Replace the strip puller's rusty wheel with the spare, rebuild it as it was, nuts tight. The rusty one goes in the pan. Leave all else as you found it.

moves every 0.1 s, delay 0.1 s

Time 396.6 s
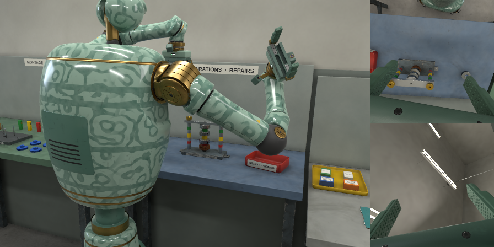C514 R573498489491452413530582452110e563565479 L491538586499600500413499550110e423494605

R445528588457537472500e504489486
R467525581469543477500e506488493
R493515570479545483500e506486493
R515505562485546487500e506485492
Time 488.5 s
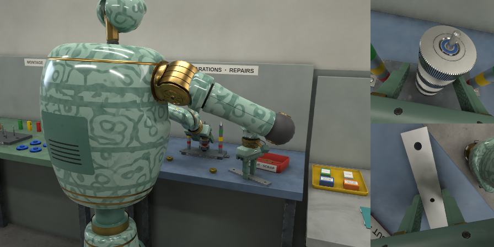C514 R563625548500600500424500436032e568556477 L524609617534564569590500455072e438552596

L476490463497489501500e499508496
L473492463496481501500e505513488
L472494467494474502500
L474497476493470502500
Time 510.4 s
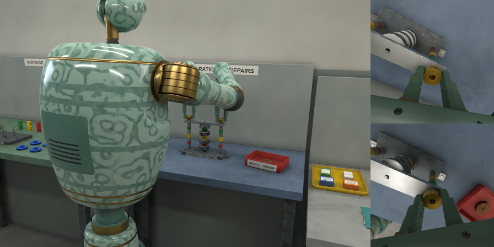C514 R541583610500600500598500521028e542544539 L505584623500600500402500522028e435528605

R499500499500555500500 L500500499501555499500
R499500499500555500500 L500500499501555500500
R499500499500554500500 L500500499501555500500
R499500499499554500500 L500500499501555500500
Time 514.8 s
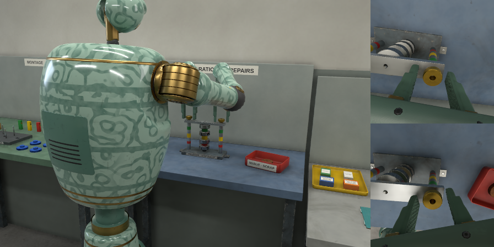C514 R541583610500600500600500506045e542545539 L505585623500600500406500535045e435530605

R499500500500492500460 L500500500500492500460e500496500
R500500499500533500460 L500499499500533499460
R499500499500551500490 L500499499500551500500
R499500499500555500490 L500499499501555500500
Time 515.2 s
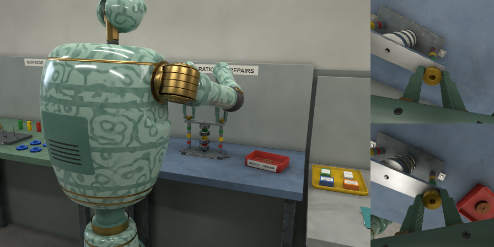C514 R541583610500600500598500521028e542545539 L505585623500600500402500522028e435529605

R499500499500555500490 L500499499501555499500
R499500499500554500500 L500499499501555499500
R499500499500555500500 L500499499501555500500
R499500499500555500500 L500499499501554500500
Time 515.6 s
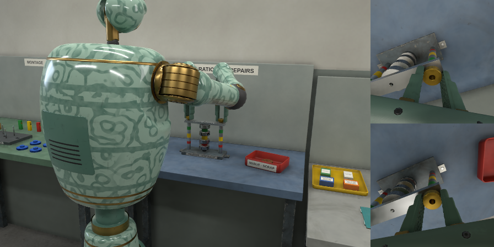C514 R542583610500600500581500441028e544542539 L505585623500600500451500587028e435532605

R499500499500554500500 L500499499501554500500
R499500499500555500500 L500499499501555500500
R498500499500554500500 L500499499501554500500
R498500499499555500500 L500499500501555500500
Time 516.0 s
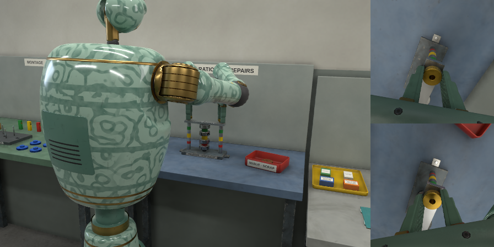C514 R542583610500600501511501401028e546540538 L505585623500600500531500595028e436535604

R498500499499554500500 L500499500501555500500
R498500499500554500500 L500499500501555499500
R498500499500554501500 L500499500501554499500
R498500499500554501500 L500499500501554499500
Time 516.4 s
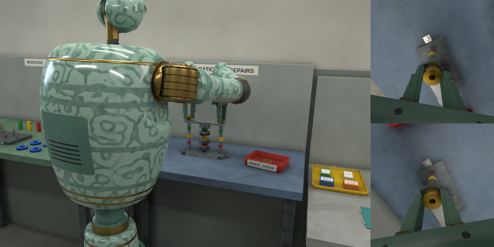C514 R542583610501600500442501419028e547537537 L505585623499600499587501549028e437538602

R498500499500555501500 L500499500501554499500
R498500499500555501500 L500499500501554499500
R499500499500554501500 L500499500501555499500e498503499
R499500499500554501500 L500499500501554499500
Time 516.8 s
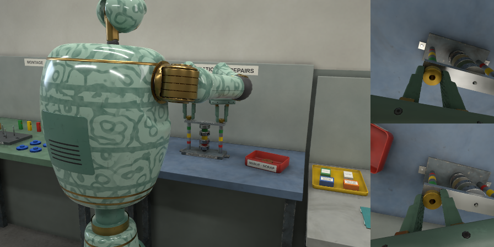C514 R542583610501600501400501500028e548534537 L505585623499600499591501459028e437540601

R499500499500554501500 L500499500501554499500
R499500499500550501500 L500499500501551499500
R499500499500532501500 L500499500500532499500
hold
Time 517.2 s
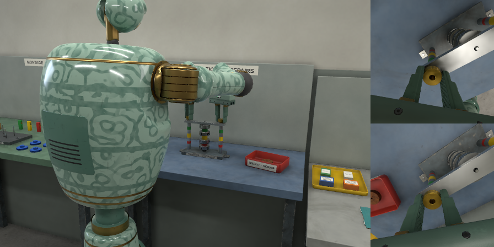C514 R541583610501600500430500572028e548530537 L505585623500600500533500406028e437542601

hold
R499500499500500501500
hold
R499500499500496501517 L500499500500496500517
R499500499500476501500 L500499500500477500500
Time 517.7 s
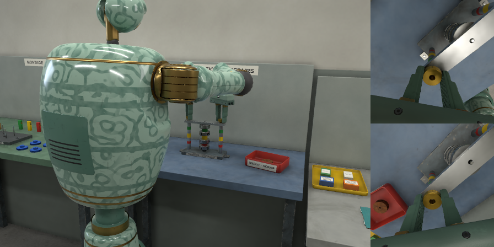C514 R541583610501600500438500579028e548530537 L505585623500600500524500403028e438542601

R499500499500455501500 L500500499500456500500
R500499500500447500500 L499500499499446500500
R500499500500446500500 L499500500499445500500
R500499500500446500500 L499499500500446500500
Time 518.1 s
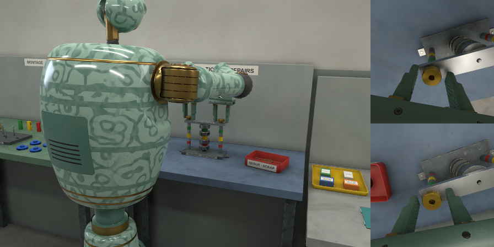C514 R541583610500600500406500534045e548532537 L505585623500600500572500431045e437541601

R500500499501445500500 L500499499500446500500
R500500499501445500500 L500499499499446499500
R499499500500446500500 L500500499499445500500
R499499500500446499500 L499500500499445500500
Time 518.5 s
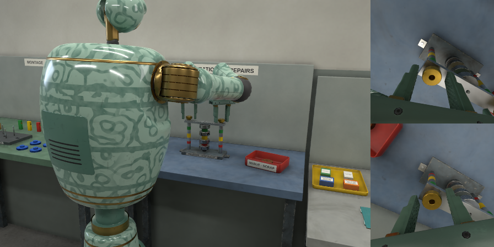C514 R541583610500600500412500453045e547536537 L505585623500600500600500506045e436539602

R500499500500445499500 L499499499499445500500
R500500500500445500500 L499499499500446500500
R500500500500446500500 L500499499500446500500
R500499499501446500500 L500499499499445500500e499490502
